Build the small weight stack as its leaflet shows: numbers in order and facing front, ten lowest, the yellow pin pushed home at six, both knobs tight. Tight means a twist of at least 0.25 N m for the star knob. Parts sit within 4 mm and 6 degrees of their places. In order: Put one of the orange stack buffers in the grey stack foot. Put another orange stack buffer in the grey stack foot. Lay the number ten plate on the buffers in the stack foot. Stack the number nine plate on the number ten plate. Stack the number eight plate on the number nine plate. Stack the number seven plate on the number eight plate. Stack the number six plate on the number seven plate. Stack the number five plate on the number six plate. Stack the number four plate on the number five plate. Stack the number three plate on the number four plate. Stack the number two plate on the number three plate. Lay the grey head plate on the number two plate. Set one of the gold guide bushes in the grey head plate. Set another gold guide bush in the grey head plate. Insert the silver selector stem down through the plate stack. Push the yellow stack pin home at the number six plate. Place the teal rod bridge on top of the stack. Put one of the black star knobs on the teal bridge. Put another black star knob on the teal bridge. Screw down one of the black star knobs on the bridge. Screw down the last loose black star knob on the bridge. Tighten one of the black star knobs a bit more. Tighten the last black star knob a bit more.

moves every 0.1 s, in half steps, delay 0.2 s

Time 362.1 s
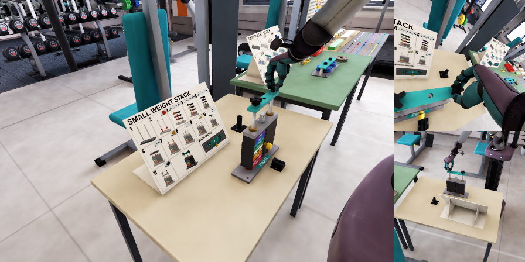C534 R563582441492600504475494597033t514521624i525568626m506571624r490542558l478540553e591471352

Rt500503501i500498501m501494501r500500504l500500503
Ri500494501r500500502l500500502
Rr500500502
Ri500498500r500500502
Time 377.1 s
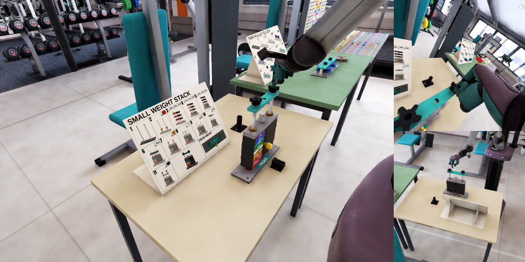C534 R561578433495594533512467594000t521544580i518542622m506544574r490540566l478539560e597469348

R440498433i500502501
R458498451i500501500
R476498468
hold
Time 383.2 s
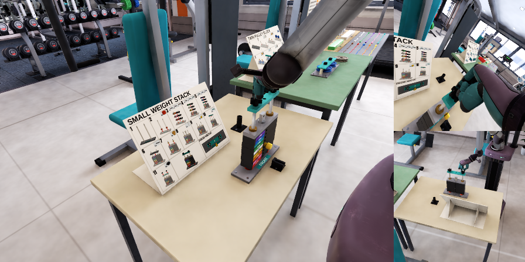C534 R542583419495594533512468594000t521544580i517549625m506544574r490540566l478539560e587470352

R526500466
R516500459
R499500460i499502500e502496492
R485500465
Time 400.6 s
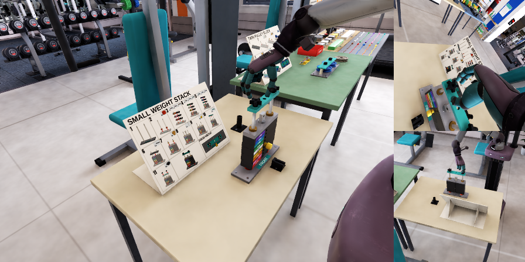C534 R546578420500600500400500496042t515518625i524575625m506576626r490540566l479539560e628499360

R575498588500430500500
R567500577501438498500
R552500557501452498500
R535500537501466498500
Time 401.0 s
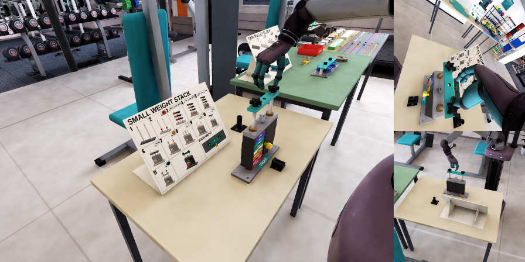C534 R557577434499600500408499462042t515518625i524575625m506576626r490540566l479539560e623510369

R520498518
hold
R502498499
hold
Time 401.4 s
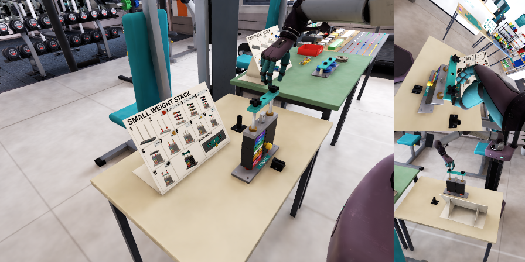C534 R563577441499600500416499445042t515518625i524575625m506576626r490540566l479539560e614517376

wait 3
R501506498500506500500
R501514496500512500500
R501524496500514500500
R501528496500512500500
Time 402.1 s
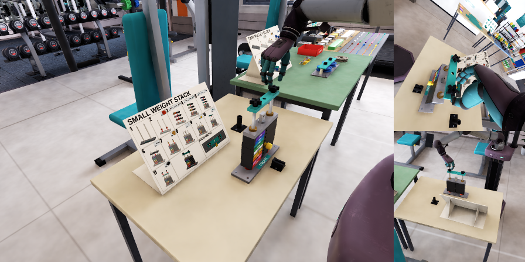C534 R563578441500600500416500446042t515518625i524575625m506576626r490540566l479539560e614517376

R501526496
R501520498
R499512496
Rt500506500i500495500m500494500
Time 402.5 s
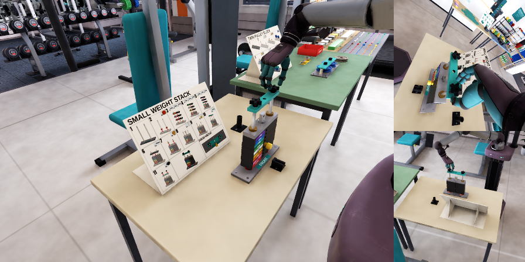C534 R564582441500600500412500452042t515518625i524575625m506576626r490540566l479539560e616518375

hold
Rt500506500i500495500m500494500
Rt500505500i500495500m500494500
Rt500505500i500495500m500494500
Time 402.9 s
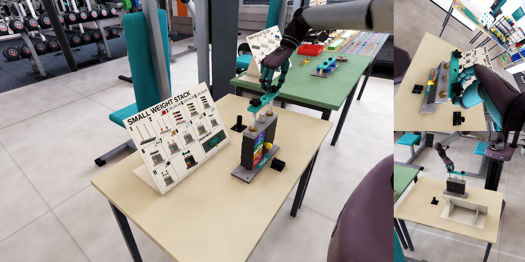C534 R564583440500600500412500452033t515523625i524571625m506571626r490540566l479539560e616519375

R501498498t500505500i500494500m500499500
Rt500505500i500494500m500501499
Rt499500500i500493500
Ri499492499
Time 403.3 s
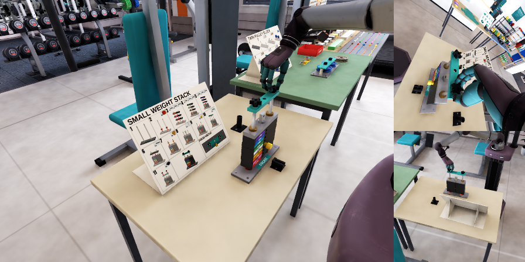C534 R563583440500600500412500452025t515528625i524567626m506568626r490540566l479539560e616519376

Ri499492499
Ri499492499
hold
Rt501509498i499494498m500496499l500500499
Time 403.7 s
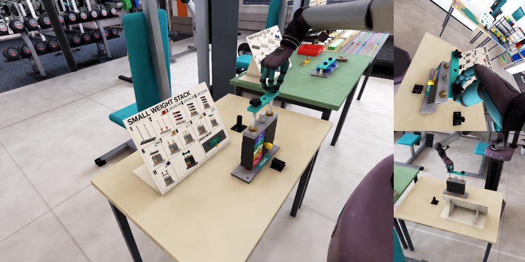C534 R564584440500600500412500452023t515527625i524561626m506569625r490540566l479539560e616519376

Rt502525492i497487495m500489496r500500498l500500498
Rt504538483i496480491m499483493r500500497l501500497
Rt504537483i496479490m499484493
R499496498500502500500t505535483i495477489m500490496r500500497l501501497
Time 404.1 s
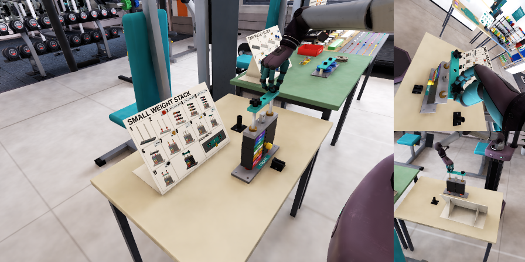C534 R564584441500600500412500452016t515531624i524560626m506564624r490540565l478539559e616519376

R499496496500512500500t506536482i494476489m500489496r500500497
R499496496500526500500t506537481i492479490l500500498e527492485
R499496496500546500500t506531486i492483493m499492497r500500497l500500498
R499496498500562500500t508529487i494482492l500500498
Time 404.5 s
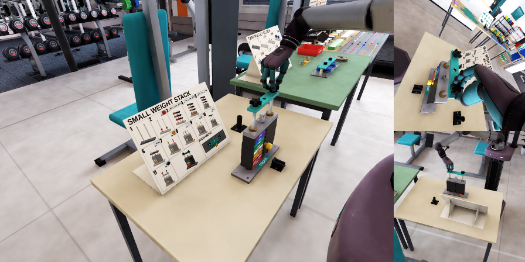C534 R564584441500600500411500455012t512533624i527558625m507563623r490540561l479540555e618518374

R499496498500572500500t509528487i492484492r500501497l500501498
R499496498500576500500t508525489i495483492m499493497l500501498
R499496498500578500500t508526489r500501498l500501498
R498496499500578500500t508529487i496480491m500493497r499501498e528442452
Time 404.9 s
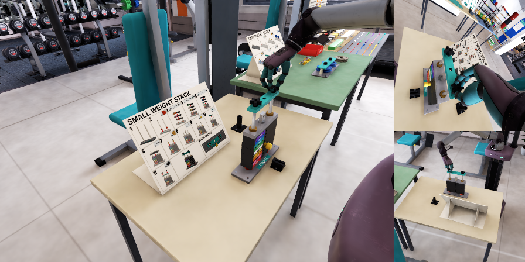C534 R564584440500600499401500489013t513533624i524560626m506563623r490541558l479541553e626512368

R499496498502578501500t509533484i495479490m500491496l500501499
R498496499502578501500t509537481i494477489m499489495r499501499
R498496499502578501500t510537481r500502499
R499496498500578500500t512537481i491480491m498487495
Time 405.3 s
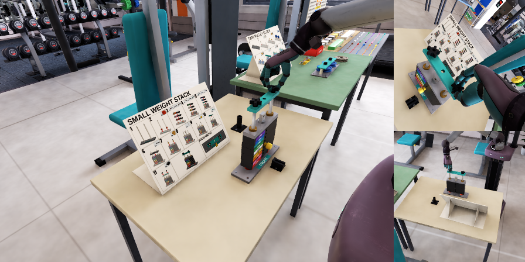C534 R564584440500600499406500534012t512533623i528557625m507563623r490542556l478542551e630501360

R500496500500578500500
R500496500500576500500
R500496500500566500500t516537480i492481490m499486494
R502496501502552499500
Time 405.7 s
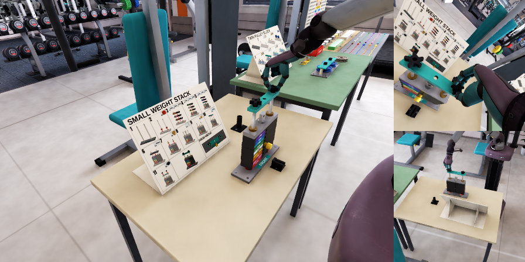C534 R563584440500600499430500571011t509533623i528555624m506564624r490543555l478542551e620486356

R504496501502534499500t519538480
hold
Rt522537480i496481490
hold
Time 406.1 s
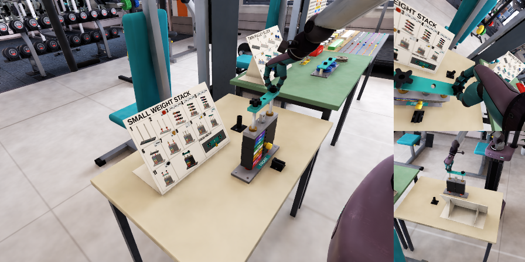C534 R563584440499600500451500587011t506534622i524556625m506564624r490543555l478542551e608478354

hold
Rt523540478i497477490m500484494
R507496504498486499500
R505498504498456499500
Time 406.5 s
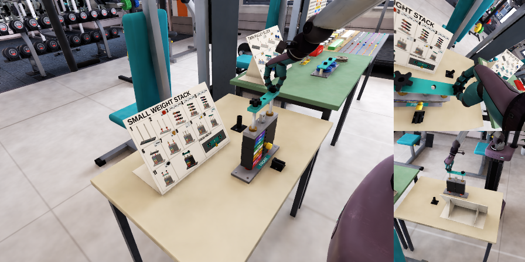C534 R563584440499600500452500588011t506534623i522557625m505563623r490543555l478542551e608477354

R504496501500444500500t511522492i497488495m499492497
R504496501502458501500t496501499i498500499m499501499
Rt494499499i498501499m499504500
Rt494497499i499502499m500506500
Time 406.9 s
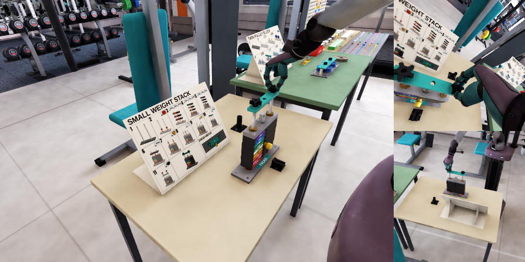C534 R563584440500600499437500578012t513532624i524558626m506561624r490543555l478542551e618484355

Rt496490499i500511499m500513501r500499502l500499501
Rt499486500i500516499m501519502r500496503l501498505
Rt502486500i500518499m502520501r500499505l500499503
Rt504494501i500514500m501507501r500499504l501498506
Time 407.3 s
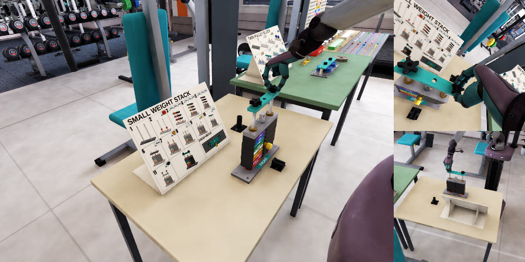C534 R563583440499600500431499572027t510525623i523564625m505570624r490542556l478542552e622487356

Rt504500501i500502501m500495501r500500507
Rt502503501i500496501m500491501r500499505
Rm500493500r500500504l500500502
Rt501502500
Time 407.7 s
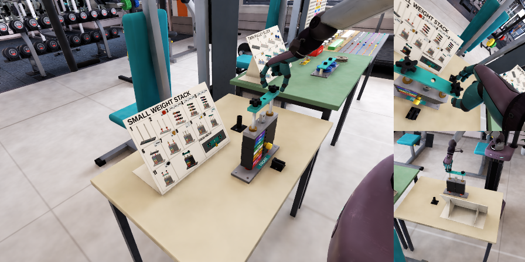C534 R564583441499600500431499572047t514517624i523579625m506579626r490540563l479539558e622487356

Rr500500501
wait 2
R499492496
R499484496
R501470488
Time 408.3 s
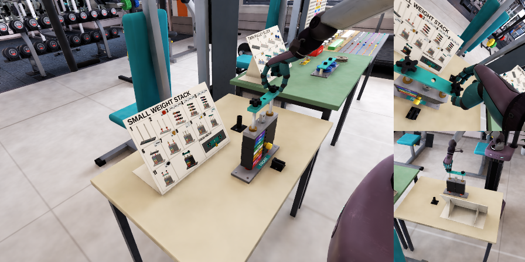C534 R564583441499600500431500572040t515520624i523575625m506574625r490540566l478539559e622488356

R503458476t500493500i501506500m500506500
R504446455t500485500i501514500m500515500
R507442433
R510440413
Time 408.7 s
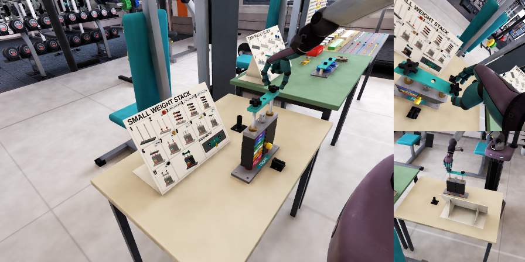C534 R564579439499600500430499572046t515517624i524578625m506577625r490540566l478539559e622483351

R511444401
R511448403
R511456412
R509468432
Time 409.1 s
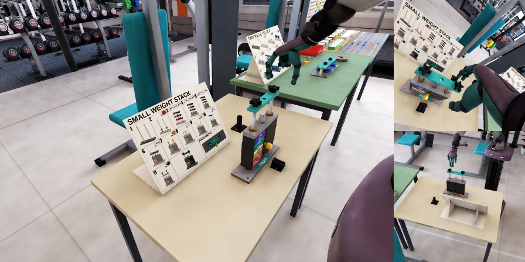C534 R566569425500600501431499572069t515505624i524589625m506589625r490540566l478539559e623473337

R505478452
R503488474
hold
hold
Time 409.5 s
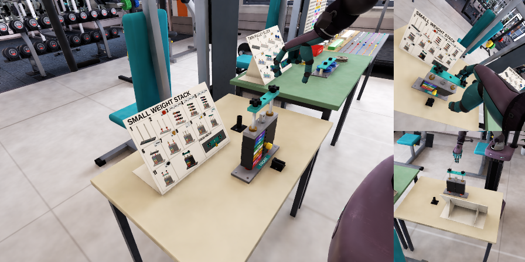C534 R567563414500600501431499572070t515504624i524589625m506589625r490540566l478539559e624468327

hold
hold
hold
hold
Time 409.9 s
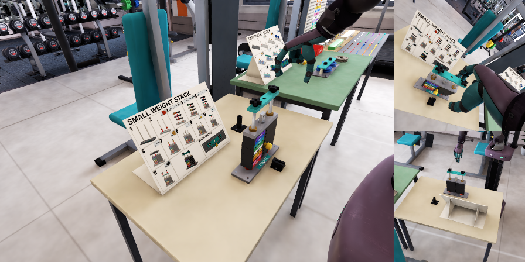C534 R567563413499600500430500572070t515504624i524589625m506589625r490540566l478539559e624468327

hold
hold
hold
hold
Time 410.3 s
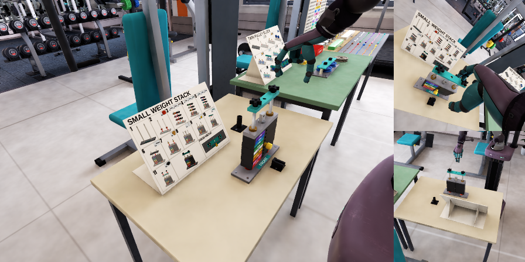C534 R567563413499600500430500572070t515504624i524589625m506589625r490540566l478539559e624468327

hold
hold
hold
hold
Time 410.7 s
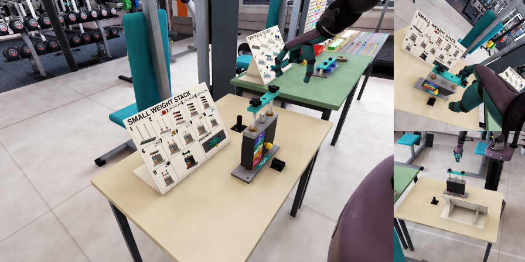C534 R567563413499600500430500572070t515504624i524589625m506589625r490540566l478539559e624468327

done
